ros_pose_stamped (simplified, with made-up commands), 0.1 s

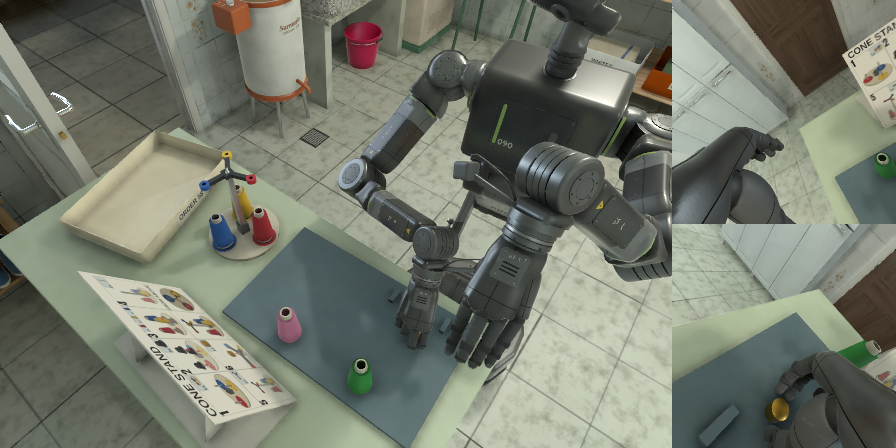R 493 -14 27, 0 0 -100, 97 26 0, 36, tips 15 21 124, 23 72 126, 6 72 125, -10 40 66, -22 39 59. L 603 72 380, 0 0 -100, -100 0 0, 96, tips 15 12 123, 21 -106 124, 4 -106 125, -13 -107 122, -28 -104 102. Camera 938 78 941, -51 -36 -78, -56 83 -1
right_pose: {position: {x: 0.4934, y: -0.0138, z: 0.0274}, orientation: {x: -0.610, y: -0.792, z: 0.000, w: 0.001}}
right_gripper: {position: 0.0363}
right_thumb: {thumb_x: 0.0152, thumb_y: 0.0210, thumb_z: 0.1241}
right_index: {index_x: 0.0234, index_y: 0.0721, index_z: 0.1257}
right_middle: {middle_x: 0.0061, middle_y: 0.0724, middle_z: 0.1255}
right_ring: {ring_x: -0.0098, ring_y: 0.0401, ring_z: 0.0661}
right_little: {little_x: -0.0216, little_y: 0.0395, little_z: 0.0593}
left_pose: {position: {x: 0.6028, y: 0.0722, z: 0.3800}, orientation: {x: 0.708, y: -0.706, z: -0.002, w: 0.001}}
left_gripper: {position: 0.0960}
left_thumb: {thumb_x: 0.0151, thumb_y: 0.0120, thumb_z: 0.1231}
left_index: {index_x: 0.0211, index_y: -0.1057, index_z: 0.1242}
left_middle: {middle_x: 0.0040, middle_y: -0.1062, middle_z: 0.1253}
left_ring: {ring_x: -0.0125, ring_y: -0.1069, ring_z: 0.1215}
left_little: {little_x: -0.0281, little_y: -0.1044, little_z: 0.1022}

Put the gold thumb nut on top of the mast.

right_pose: {position: {x: 0.4937, y: -0.0139, z: 0.0276}, orientation: {x: -0.610, y: -0.792, z: -0.001, w: 0.001}}
right_gripper: {position: 0.0300}
right_thumb: {thumb_x: 0.0152, thumb_y: 0.0250, thumb_z: 0.1251}
right_index: {index_x: 0.0234, index_y: 0.0661, index_z: 0.1257}
right_middle: {middle_x: 0.0060, middle_y: 0.0674, middle_z: 0.1255}
right_ring: {ring_x: -0.0098, ring_y: 0.0402, ring_z: 0.0662}
right_little: {little_x: -0.0214, little_y: 0.0394, little_z: 0.0586}
